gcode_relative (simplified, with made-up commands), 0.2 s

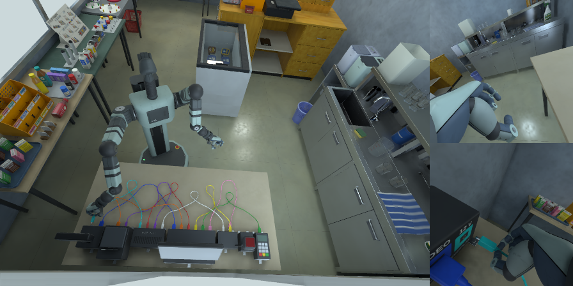R 517 -571 34, 33 -23 -92, -57 -82 0, 0, tips 14 30 91, 16 44 92, 6 38 53, -8 37 48. L 456 310 135, 42 0 -91, 1 -100 0, 22, tips 14 -16 90, 14 -63 91, 5 -36 62, -8 -34 55. Base. Camera 1043 -201 1336, -44 35 -83, 48 87 12

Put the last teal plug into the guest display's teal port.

T1 G91 G1 X4.2 Y2.2 Z1.6 A0.3 B0.8 C-0.5 S0.0
T2 G91 G1 X0.0 Y0.0 Z0.0 A0.0 B0.0 C0.0 S21.2
